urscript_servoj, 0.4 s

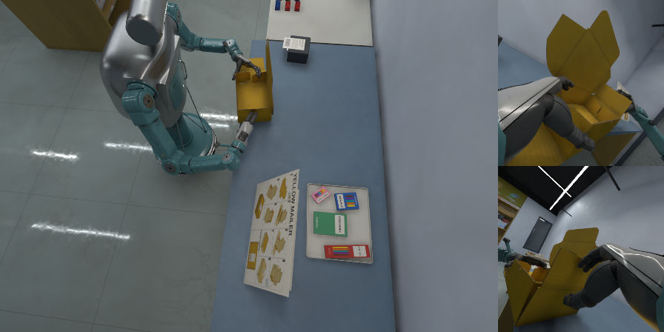R joints 32 29 -1 96 113 -68 -47, 533 -166 893, 8 83 -55, 45 46 77, 62, tips 15 8 124, 21 85 125, 4 86 125. L joints 7 26 -4 115 103 -45 6, 460 111 850, -7 -99 -11, -98 9 -17, 96, tips 2 2 123, 21 -130 107, 4 -134 106. Torso joints 179. Base. Camera 646 -768 1920, -7 35 -93, 99 13 -3
servoj([0.5630, 0.5093, -0.0261, 1.6717, 1.9645, -1.1786, -0.8187]) # right
rq_move(89) # right
set_thumb([0.015, 0.008, 0.124]) # right
set_index([0.021, 0.085, 0.125]) # right
set_middle([0.004, 0.086, 0.125]) # right
servoj([0.1231, 0.4490, -0.0677, 1.9991, 1.8030, -0.7858, 0.1043]) # left
rq_move(0) # left
set_thumb([0.002, 0.002, 0.123]) # left
set_index([0.021, -0.130, 0.107]) # left
set_middle([0.004, -0.134, 0.106]) # left
set_torso([0.179])
set_base([0.000, 0.000, 0.0000])

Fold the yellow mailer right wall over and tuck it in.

servoj([0.5658, 0.5088, -0.0282, 1.6695, 1.9632, -1.1787, -0.8185]) # right
set_thumb([0.015, 0.009, 0.124]) # right
set_middle([0.004, 0.085, 0.125]) # right
servoj([0.1353, 0.4530, -0.0747, 1.9796, 1.8004, -0.7847, 0.1380]) # left
set_thumb([0.003, 0.000, 0.124]) # left
set_middle([-0.004, -0.134, 0.105]) # left
